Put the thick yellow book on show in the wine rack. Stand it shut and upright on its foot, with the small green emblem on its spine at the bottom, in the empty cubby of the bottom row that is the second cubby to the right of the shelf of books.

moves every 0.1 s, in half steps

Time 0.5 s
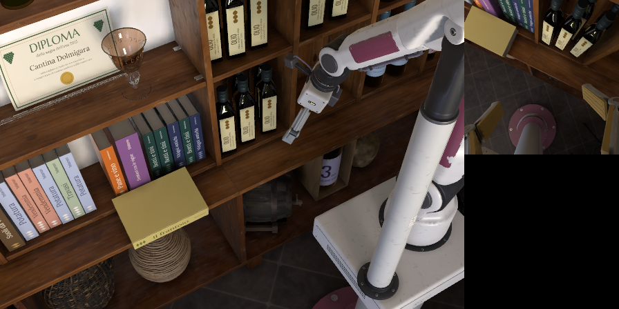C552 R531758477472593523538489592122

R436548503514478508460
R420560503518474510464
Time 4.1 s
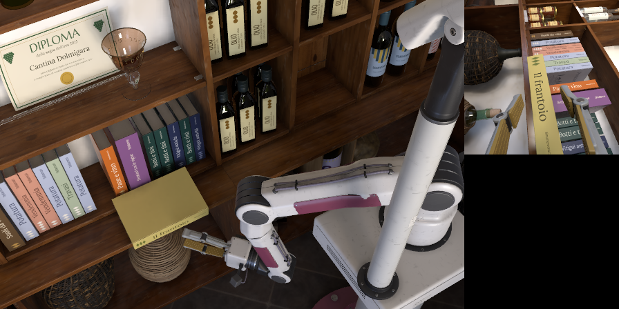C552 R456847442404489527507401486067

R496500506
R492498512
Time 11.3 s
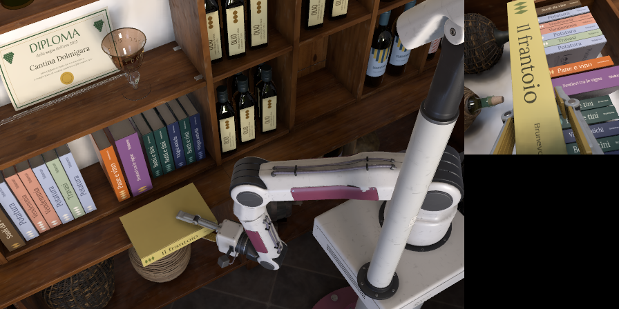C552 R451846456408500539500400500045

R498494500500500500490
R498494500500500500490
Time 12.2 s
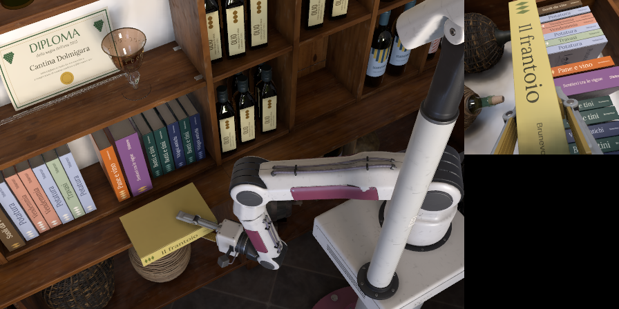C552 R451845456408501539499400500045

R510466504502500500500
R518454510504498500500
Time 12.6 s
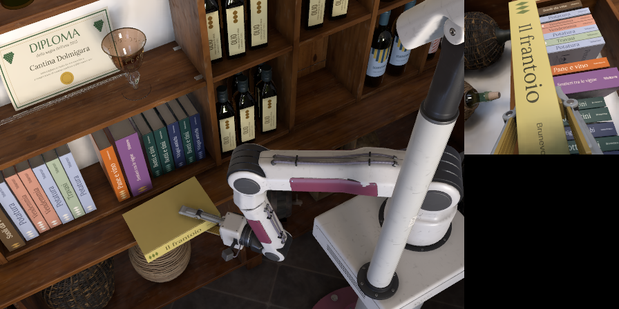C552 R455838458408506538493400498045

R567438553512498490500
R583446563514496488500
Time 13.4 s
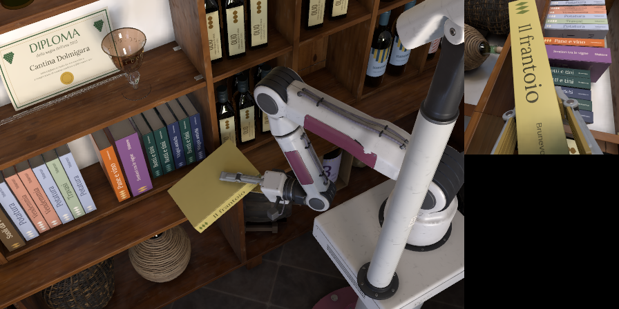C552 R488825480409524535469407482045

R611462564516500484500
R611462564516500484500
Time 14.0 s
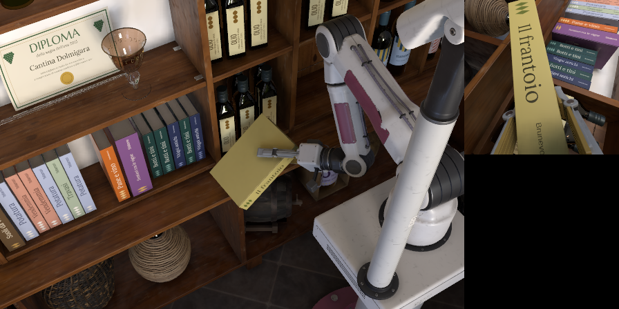C552 R516816496414536537452418469045

R611464560520500484500
R611464560520500482500
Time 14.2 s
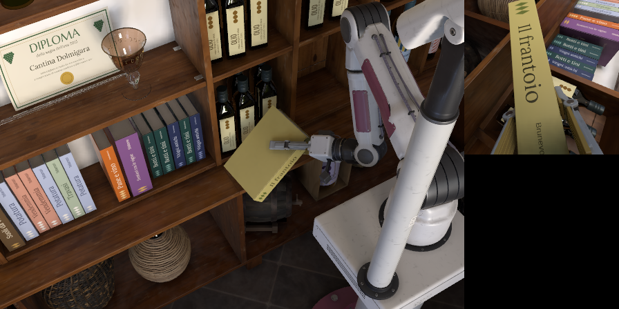C552 R526814501417540539447423464045

R611466562520500480500
R611466562520500478500
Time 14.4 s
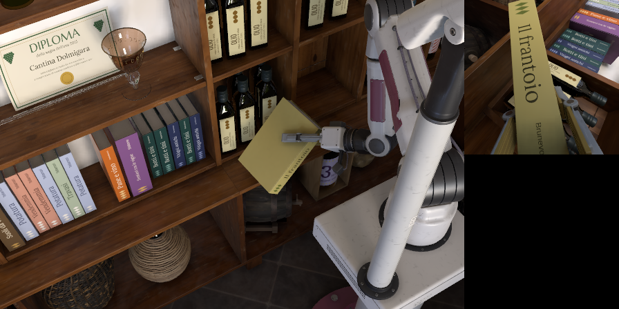C552 R535811506420544540441430460045

R611464564522502474500
R609464564522502472500
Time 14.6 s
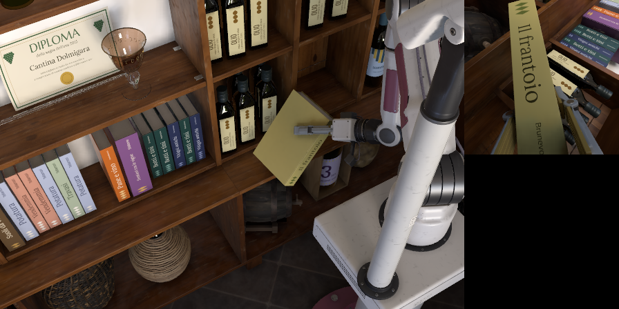C552 R544808512424549543435438455045

R607462564522504470500
R603462566521506468500
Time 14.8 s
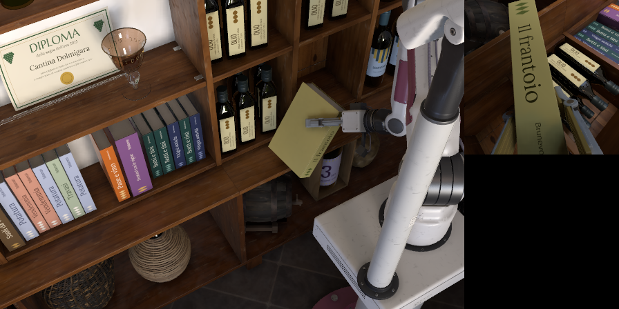C552 R553806517430554546429448453045

R595462573523506466500
R585462577525506466500
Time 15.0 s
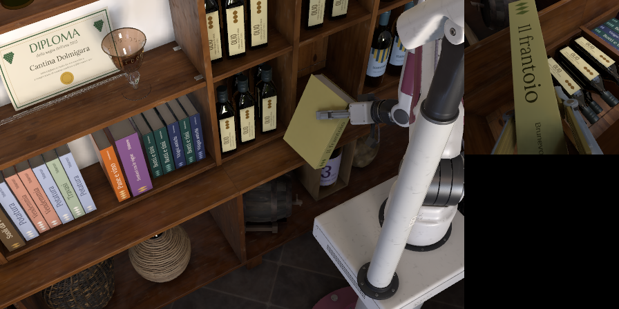C552 R562803523437559551423460451045

R569466587525508468500
R553470595525508468500
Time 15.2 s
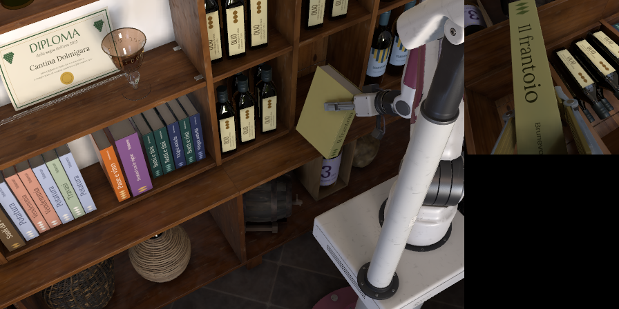C552 R567801530445561557418472450045

R534478605526508470500
R516484608526506474500
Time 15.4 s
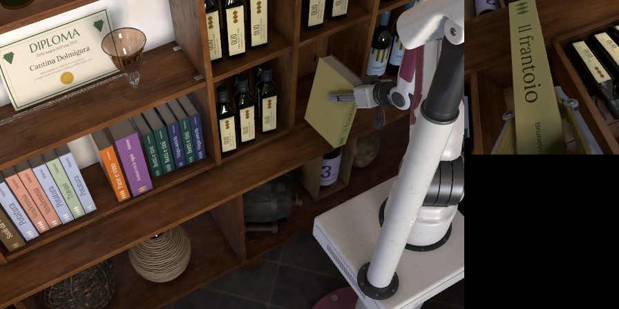C552 R570799539452562562415484450045

R500490600522506478500
R491496584518504484500
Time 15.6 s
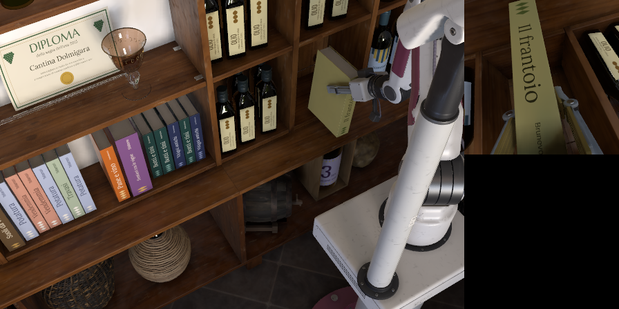C552 R570799546457562565413492451045

R489498560514504488500
R493500542510502494500
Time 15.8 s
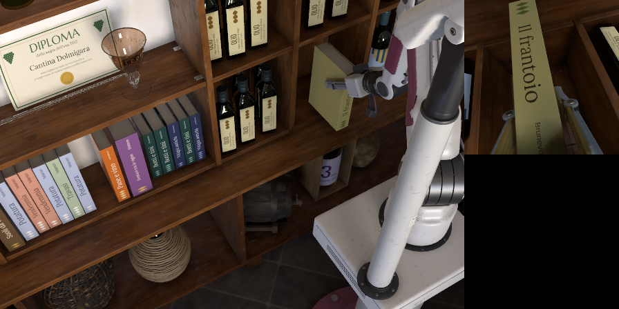C552 R569800553461561569413499452045

R494498522
R498496510504500500500
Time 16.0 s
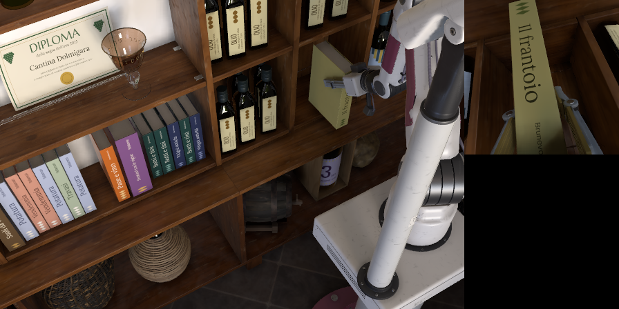C552 R569800555462561569412500452045

hold
R500494500
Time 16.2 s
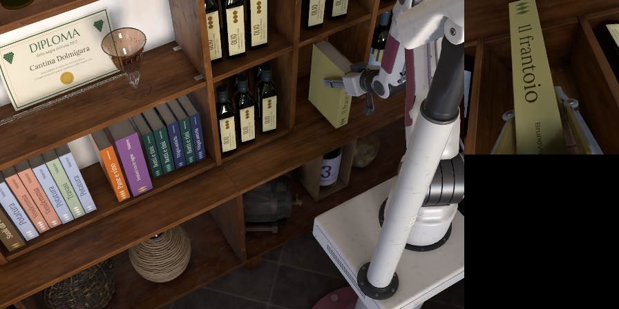C552 R569800555462561569412500452045

R500494500504500502500
hold
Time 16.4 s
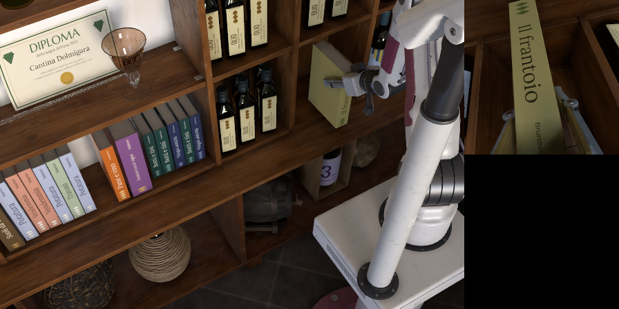C552 R569800555462561570412500452045

hold
R498494504
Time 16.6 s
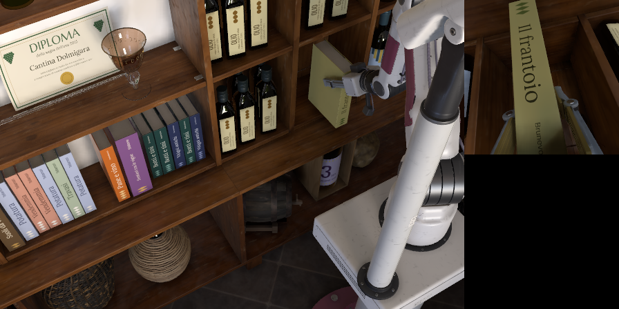C552 R569800555462560570412500452045

R494496512504500502500
R488496528
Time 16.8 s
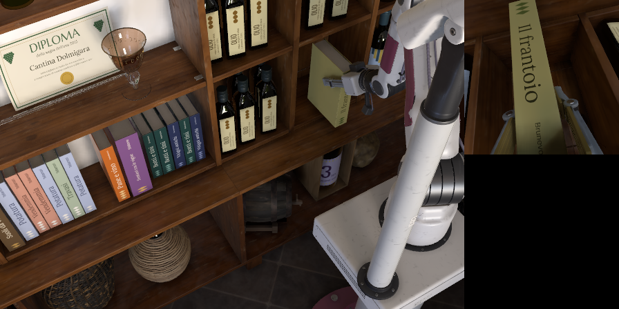C552 R568800556462560570412500452045

R485498540
R479498554
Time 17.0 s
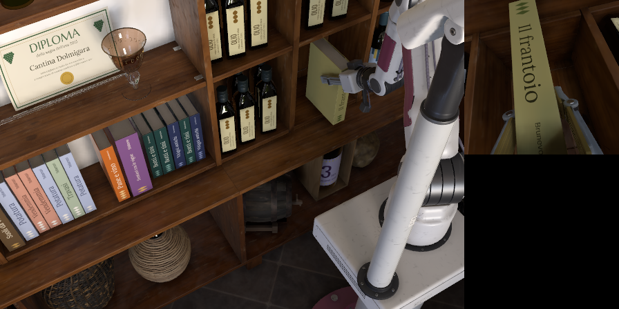C552 R566801560462560570412500452045

R473500560
R471500564
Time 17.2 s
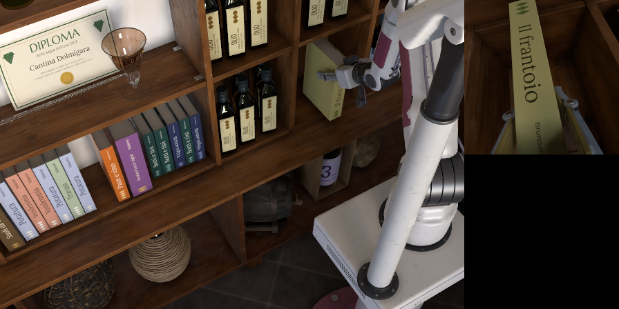C552 R564802566462560570412500452045

R471502562
R477504556
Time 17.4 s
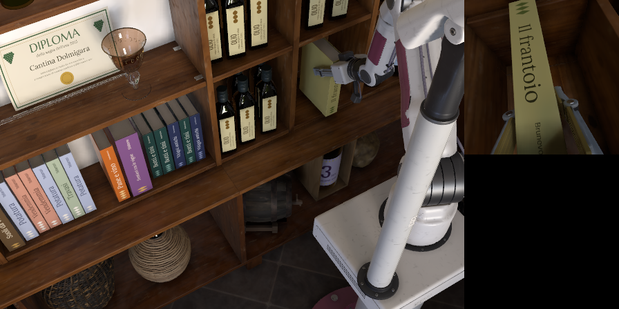C552 R561802571462560570412500452045

R479504546
R485508532
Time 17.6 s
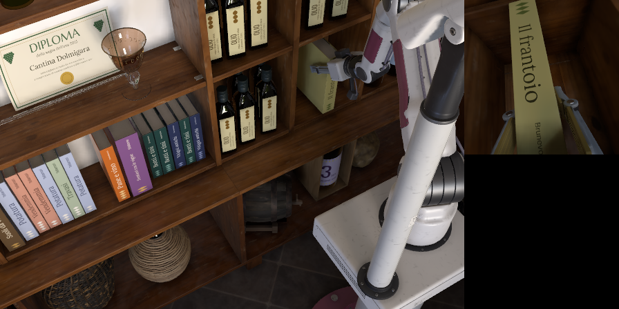C552 R560804575462560570413500452045

R488508522
R494510512
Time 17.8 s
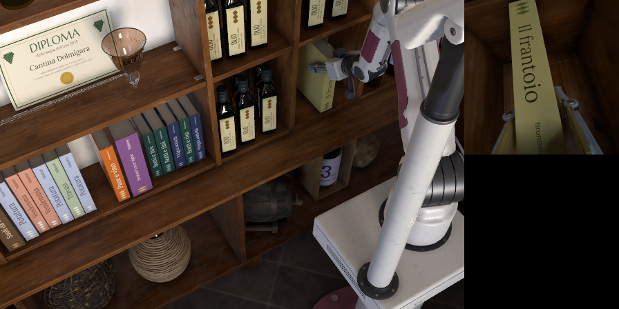C552 R559805577462560570412500452045

R498506506502500502500
R500502500
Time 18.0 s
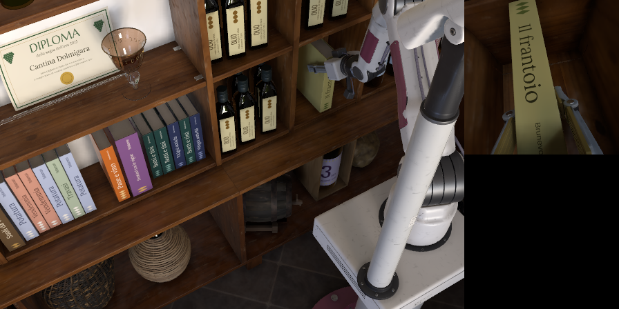C552 R558806578462560570412500452045

R500502498
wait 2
R500508500500500500525
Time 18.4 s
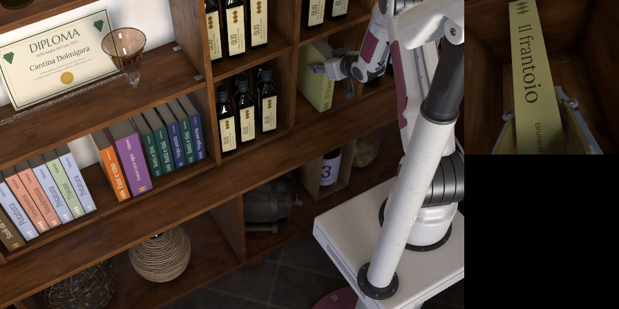C552 R558806578462560570412501452045

hold
hold
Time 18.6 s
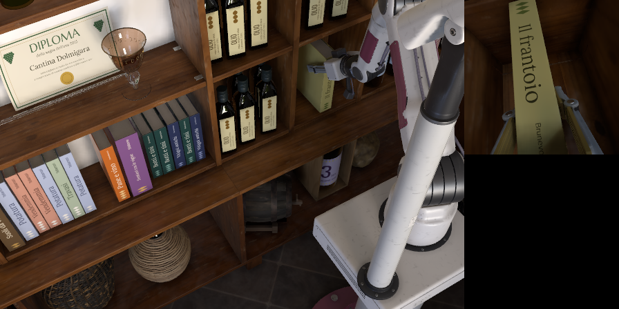C552 R558806578462560570412501452052

hold
R500504498
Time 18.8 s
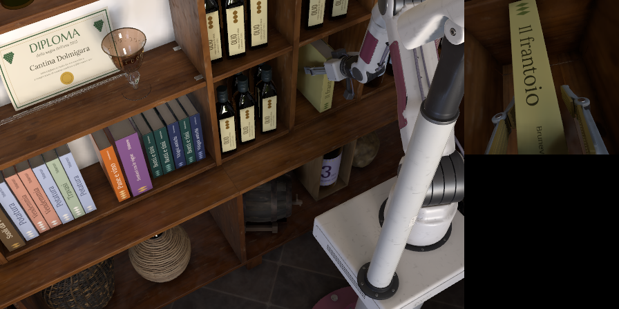C552 R558807578462560570412501452070

hold
hold
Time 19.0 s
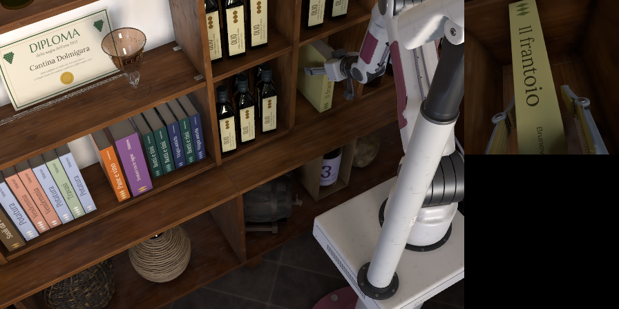C552 R558807578462560570412501452070

hold
hold
R504500494
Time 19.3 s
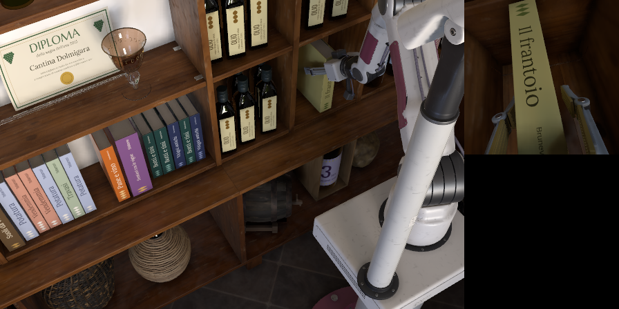C552 R558807578462560570412501452070

R508498488
R516496476
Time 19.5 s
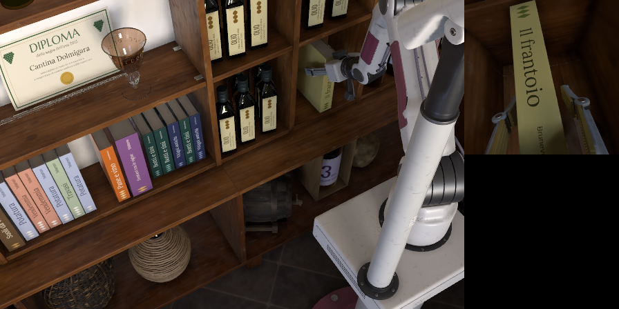C552 R559807577462560570412501452070

R521494464
R529490448
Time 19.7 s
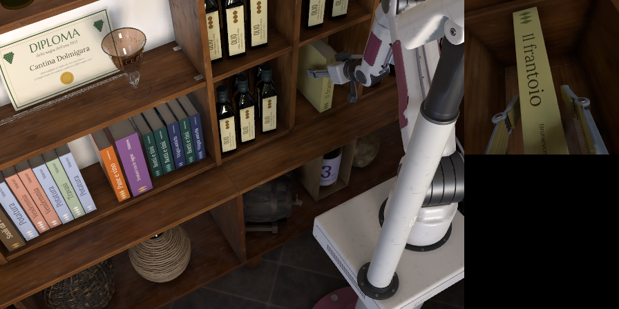C552 R561806573462560570412501452070

R535488433
R541486421
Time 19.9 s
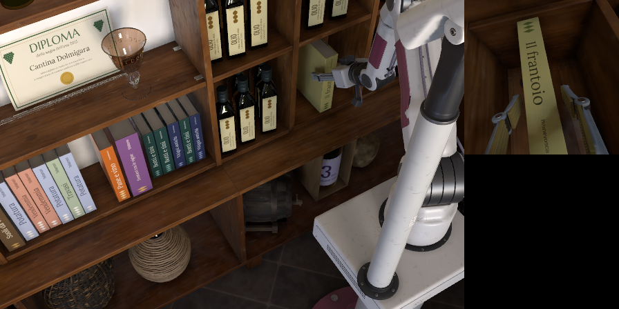C552 R564805567462560570412501452070

R545486417
R545486421
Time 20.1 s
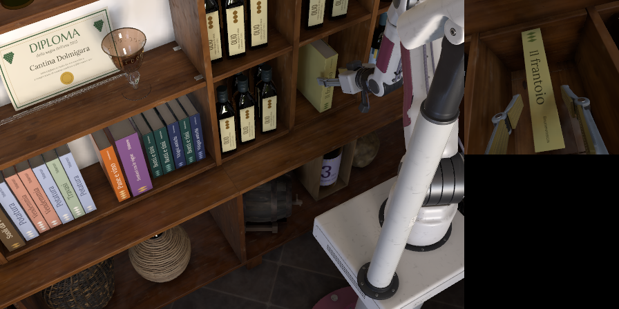C552 R568804560462560570412501452070

R539488429
R529490446
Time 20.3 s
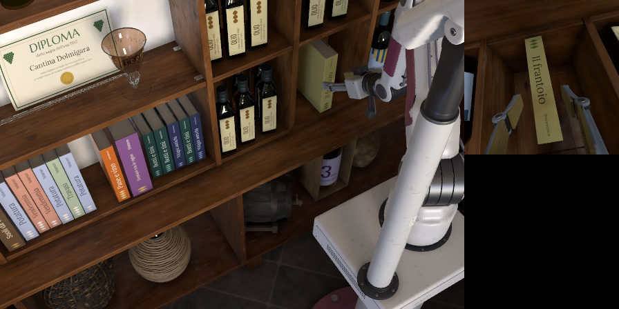C552 R571802554462560570412501452070

R521494462
hold
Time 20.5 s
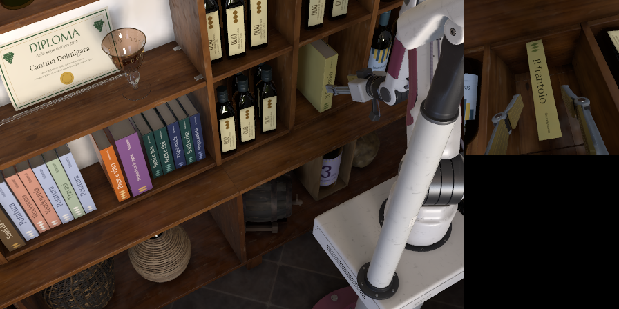C552 R573802551462560570412501452070

hold
hold
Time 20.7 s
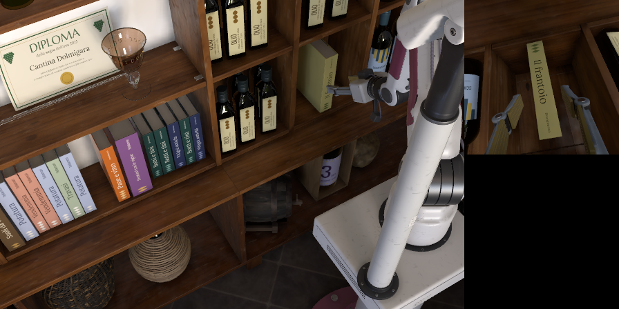C552 R573802551462560570412501452070

R500500500
hold
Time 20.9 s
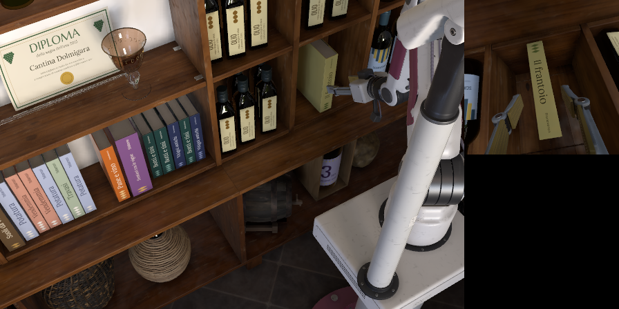C552 R573802551462560570412501452070

hold
hold
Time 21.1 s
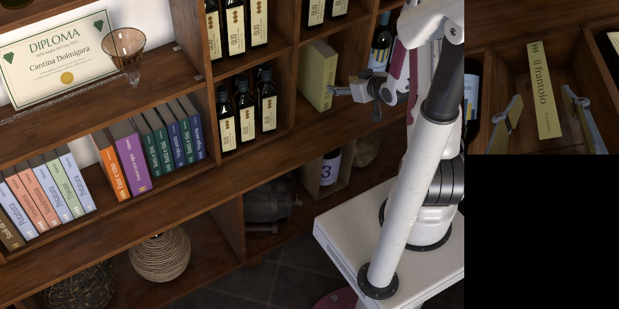C552 R573802551462560570412501452070

hold
hold
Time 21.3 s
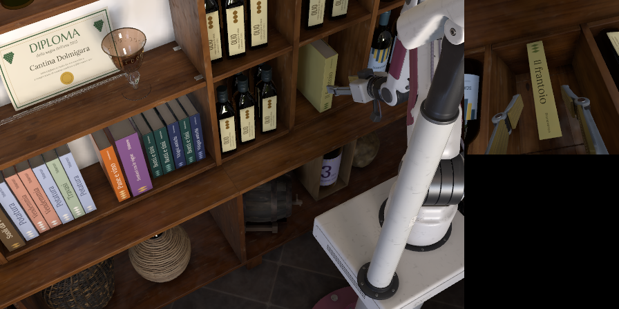C552 R573802551462560570412501452070

done
